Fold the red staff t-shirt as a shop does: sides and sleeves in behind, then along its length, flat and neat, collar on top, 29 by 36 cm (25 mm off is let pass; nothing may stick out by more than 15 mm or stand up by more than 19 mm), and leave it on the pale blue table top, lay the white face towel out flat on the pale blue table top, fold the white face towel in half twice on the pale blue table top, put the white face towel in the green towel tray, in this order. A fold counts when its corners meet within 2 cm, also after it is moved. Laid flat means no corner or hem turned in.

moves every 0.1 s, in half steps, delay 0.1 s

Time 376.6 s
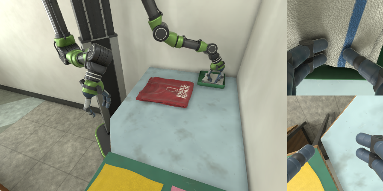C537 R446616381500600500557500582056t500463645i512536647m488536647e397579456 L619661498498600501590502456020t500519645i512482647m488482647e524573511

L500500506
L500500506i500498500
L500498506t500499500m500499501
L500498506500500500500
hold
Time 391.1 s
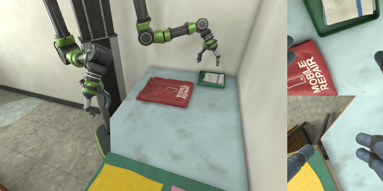C537 R446616381500600500557500582056t500463645i512536647m488536647e397579456 L601622498507600497569493427109t500564645i512437647m488437647e500579513

L408438542500534494500
L409446551500532494500
L410450554500530494500
L409454557502530493500
L409456559502530493500
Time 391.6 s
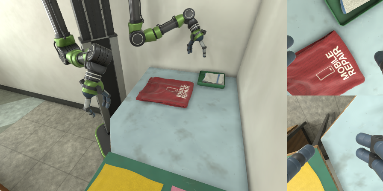C537 R446616381500600500557500582056t500463645i512536647m488536647e397579456 L582609508513599495549490414109t500564645i512437647m488437647e486580513

L414460555502528493500
L425464550501524496500
L445474538501518496500
L462482526501512498500
L479490515
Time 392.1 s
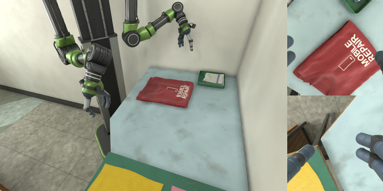C537 R446616381500600500557500582056t500463645i512536647m488536647e397579456 L567602518517598494533488406109t500564645i512437647m488437647e477579509

L490496507
hold
hold
hold
hold
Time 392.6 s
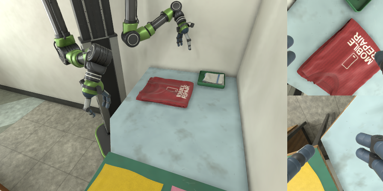C537 R446616381500600500557500582056t500463645i512536647m488536647e397579456 L565601519517598494531489406109t500564645i512437647m488437647e476579508

hold
L499500502
hold
hold
hold
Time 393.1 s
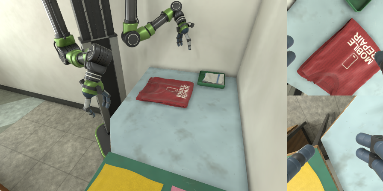C537 R446616381500600500557500582056t500463645i512536647m488536647e397579456 L565601519517598494531489406109t500564645i512437647m488437647e476579508

done
